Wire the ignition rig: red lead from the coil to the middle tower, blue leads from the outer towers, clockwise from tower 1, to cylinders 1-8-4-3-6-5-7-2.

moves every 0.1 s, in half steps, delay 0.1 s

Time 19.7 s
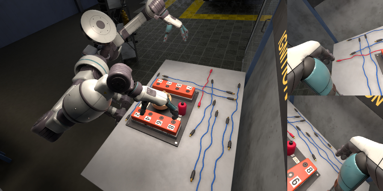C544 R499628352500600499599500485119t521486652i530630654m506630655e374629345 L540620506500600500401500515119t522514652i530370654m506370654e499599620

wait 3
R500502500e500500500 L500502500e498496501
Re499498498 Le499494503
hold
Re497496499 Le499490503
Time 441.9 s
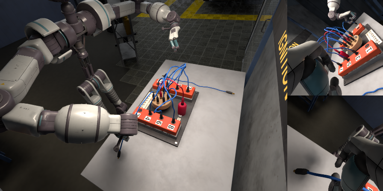C544 R445678351509599513416500554007t524539634i526578635m509554593e369574324 L544641502525590463529529591006t524461633i526423635m509446593e473586633

R496532476503480498500
R496532486502486499500
R500520493t500500499
hold
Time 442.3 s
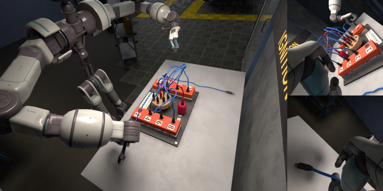C544 R444685346507598519408499540007t524539634i526578635m509554593e372577325 L544641502525590463529529591006t524461633i526423635m509446593e473586633

Rt500501499
R498500501
Rt500500501
hold
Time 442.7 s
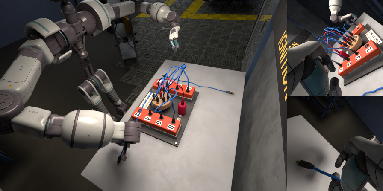C544 R444686346508598518408500540006t524539633i526578635m509554593e373577325 L544641502525590463529529591006t524461633i526423635m509446593e473586633

hold
R496500491500506493500
R491500479500512486500
R487500468500516481500
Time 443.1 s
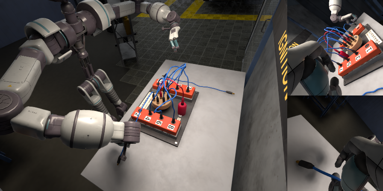C544 R445686346509598518409501541007t524539634i526578635m509554593e371577325 L544641502525590463529529591006t524461633i526423635m509446593e473586633

R483498463499518477500
R484500460499518479500t500500499e432494494
R485500462499516484500
R490500466500514488500
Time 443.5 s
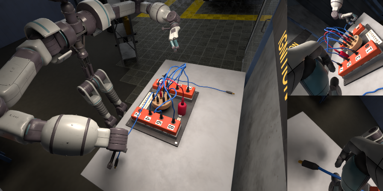C544 R442686338525596515416514552007t524539634i526578635m509554593e358577323 L544641502525590463529529591006t524461633i526423635m509446593e473586633

R494496468501510490500
R494498480
R497500492
hold
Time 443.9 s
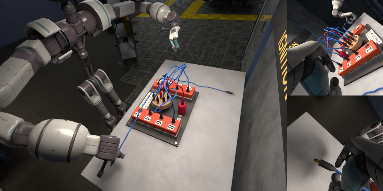C544 R440685332533594513420520557007t524539633i526578635m509554593e351577323 L544641502525590463529529591006t524461633i526423635m509446593e473586633

hold
hold
R500500500500502500500
hold
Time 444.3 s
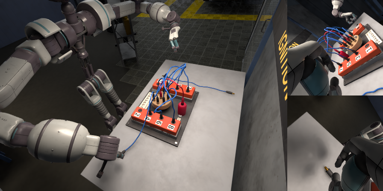C544 R441686332533594513420520557007t524539633i526578635m509554593e351577323 L544641502525590463529529591006t524461633i526423635m509446593e473586633

hold
hold
hold
hold
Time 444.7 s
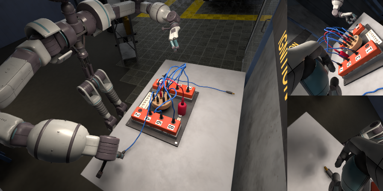C544 R440686332533594513421520558007t524539633i526578635m509554593e350577323 L544641502525590463529529591006t524461633i526423635m509446593e473586633

hold
hold
hold
hold
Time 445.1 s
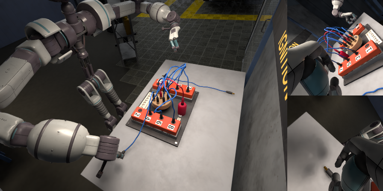C544 R441686332533594513421520558007t524539633i526578635m509554593e350577323 L544641502525590463529529591006t524461633i526423635m509446593e473586633

R501500502498500501500
R504498509494502509500
R508496519489506517500
R512496526484510523500
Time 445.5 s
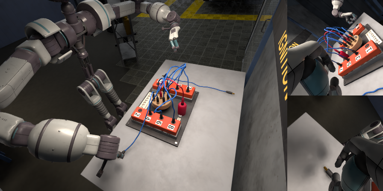C544 R441685333529595510421518558007t524539633i526578635m509554593e354576323 L544641502525590463529529591006t524461633i526423635m509446593e473586633

R515498531481512526500e566486502
R516500532479512530500
R518502531480512532500
R520508530481512534500
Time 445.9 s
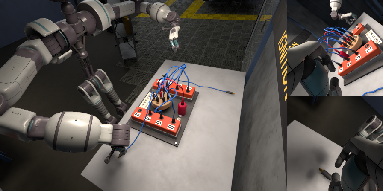C544 R443685338514599497423512562007t524539633i526578635m509554593e364574324 L544641502525590463529529591006t524461633i526423635m509446593e473586633

R522510526480510532500
R522516524482508528500
R520524520486506526500
R517530515490504518500e571516521
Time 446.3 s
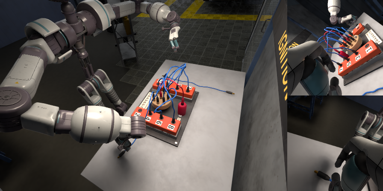C544 R446687343491598483426504567007t524539633i526578635m509554593e382576327 L544641502525590463529529591006t524461633i526423635m509446593e473586633

R513530508493504512500
R507518503496502505500
hold
R500500500
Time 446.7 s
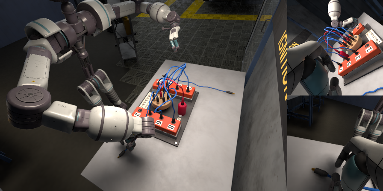C544 R448692345480596479428500569007t524539633i526578635m509554593e394579330 L544641502525590463529529591006t524461633i526423635m509446593e473586633

R500500500500500500500
hold
R499502498
R491510489502502499500
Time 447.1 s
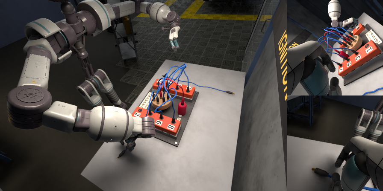C544 R448693345480596478428500569007t524539633i526578635m509554593e394579331 L544641502525590463529529591006t524461633i526423635m509446593e473586633

R481518479502504499500
R474526471502504499500
R476528470503504498500
R484530479502504499500e492512498
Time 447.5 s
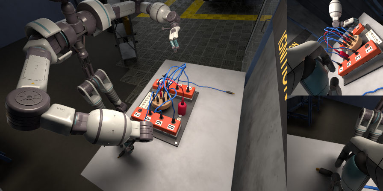C544 R445696341480596480429500570007t524539633i526578635m509554593e391581330 L544641502525590463529529591006t524461633i526423635m509446593e473586633

R492528491e501510502
R499522498e507508503
R501518502
Rt500500501
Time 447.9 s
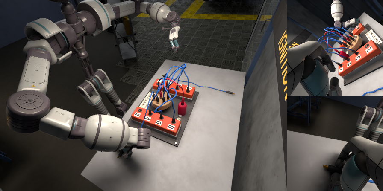C544 R443701338480596481430500572006t524539632i526578635m509554593e390584330 L544641502525590463529529591006t524461633i526423635m509446593e473586633

R500510500
R500510500t499501501i500499500
Rt499504500i500496499m500500497
Rt500507498i501493497m500499496
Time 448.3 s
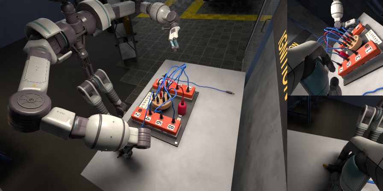C544 R443702339480596481430500572006t525540632i527577635m509554593e390584330 L544641503525590463529529591006t524461633i526423635m509446593e473586633

Rt500514495i502487494
Rt502523489i505479488m500500496
Rt502527486i505476485m500500496
Rt503526486i505476485m500500496
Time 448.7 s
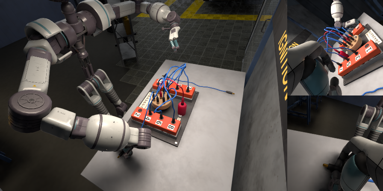C544 R443702339480596481430500572000t526544630i527573633m509553588e390584330 L544641502525590463529529591006t524461633i526423635m509446593e473586633

Rm500500496
Rm500500496
Rm500500496
R497506499500500500500
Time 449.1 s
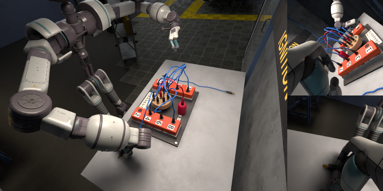C544 R443702339480596481430500572000t525545630i528573633m509554583e391584330 L544641502525590463529529591006t524461633i526423635m509446593e473586633

Rm500501498
R497498499
R497486499
R497468509502502499500t504523487i505476486m500501498
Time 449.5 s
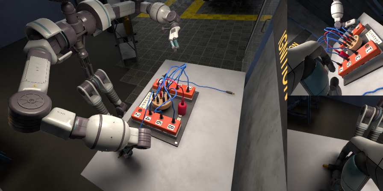C544 R443702339480596481430500572000t524545630i528573633m509554580e390584330 L544641502525590463529529591006t524461633i526423635m509446593e473586633

R495454525503508493500t504520490i504479489m500501497
R491454549504514488500t503517492i503482491m500501497e452470486
R484460575506522484500t503513495i503485493m500501497e437474484
R484462589509528480500t502511495i502487493m500501499e424480482
